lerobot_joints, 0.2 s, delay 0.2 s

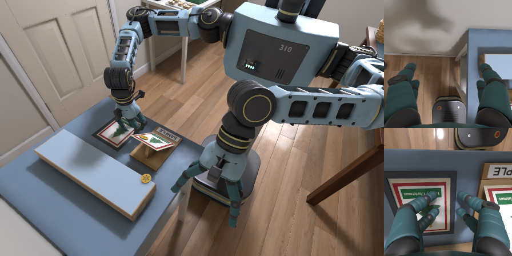R joints 55 80 -67 108 -95 79 121, 420 -367 21, 0 9 -100, 5 99 9, 35, tips 19 -27 131, 19 25 131, -19 25 131, -19 -26 131. L joints 104 11 -97 73 -99 76 -28, 611 5 202, 45 -2 -89, -4 -100 0, 112, tips 19 66 131, 19 -66 131, -19 -66 131, -19 67 131. Torso joints 619. Base. Camera 784 18 605, -62 -24 -75, -45 89 9
{"right_j1.pos": 54.8, "right_j2.pos": 79.5, "right_j3.pos": -66.5, "right_j4.pos": 108.2, "right_j5.pos": -95.2, "right_j6.pos": 78.6, "right_j7.pos": 120.5, "right_grip.pos": 31, "right_thumb_x.pos": 18.7, "right_thumb_y.pos": -26.6, "right_thumb_z.pos": 131.4, "right_index_x.pos": 18.6, "right_index_y.pos": 24.8, "right_index_z.pos": 130.6, "right_middle_x.pos": -18.6, "right_middle_y.pos": 25.0, "right_middle_z.pos": 130.9, "right_ring_x.pos": -18.6, "right_ring_y.pos": -25.6, "right_ring_z.pos": 131.1, "left_j1.pos": 104.2, "left_j2.pos": 11.4, "left_j3.pos": -96.9, "left_j4.pos": 73.3, "left_j5.pos": -99.1, "left_j6.pos": 76.4, "left_j7.pos": -28.3, "left_grip.pos": 100, "left_thumb_x.pos": 18.7, "left_thumb_y.pos": 66.3, "left_thumb_z.pos": 131.0, "left_index_x.pos": 18.6, "left_index_y.pos": -66.1, "left_index_z.pos": 131.0, "left_middle_x.pos": -18.6, "left_middle_y.pos": -66.1, "left_middle_z.pos": 131.0, "left_ring_x.pos": -18.6, "left_ring_y.pos": 66.5, "left_ring_z.pos": 131.0, "t1.pos": 618.6, "forward.pos": 0.0, "left.pos": 0.0, "turn_left.pos": 0.0}

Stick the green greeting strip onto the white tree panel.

{"right_j1.pos": 55.1, "right_j2.pos": 80.6, "right_j3.pos": -66.2, "right_j4.pos": 108.1, "right_j5.pos": -95.5, "right_j6.pos": 79.6, "right_j7.pos": 119.6, "right_grip.pos": 30, "right_thumb_x.pos": 18.7, "right_thumb_y.pos": -24.3, "right_thumb_z.pos": 131.2, "right_index_x.pos": 18.6, "right_index_y.pos": 24.2, "right_index_z.pos": 130.6, "right_middle_x.pos": -18.6, "right_middle_y.pos": 25.3, "right_middle_z.pos": 130.9, "right_ring_x.pos": -18.6, "right_ring_y.pos": -25.8, "right_ring_z.pos": 131.1, "left_j1.pos": 104.3, "left_j2.pos": 11.4, "left_j3.pos": -96.8, "left_j4.pos": 73.3, "left_j5.pos": -99.2, "left_j6.pos": 76.4, "left_j7.pos": -28.2, "left_grip.pos": 100, "left_thumb_x.pos": 18.7, "left_thumb_y.pos": 67.0, "left_thumb_z.pos": 130.9, "left_index_x.pos": 18.6, "left_index_y.pos": -66.1, "left_index_z.pos": 131.0, "left_middle_x.pos": -18.6, "left_middle_y.pos": -66.1, "left_middle_z.pos": 131.0, "left_ring_x.pos": -18.6, "left_ring_y.pos": 66.9, "left_ring_z.pos": 131.1, "t1.pos": 618.5, "forward.pos": 0.0, "left.pos": 0.0, "turn_left.pos": 0.0}
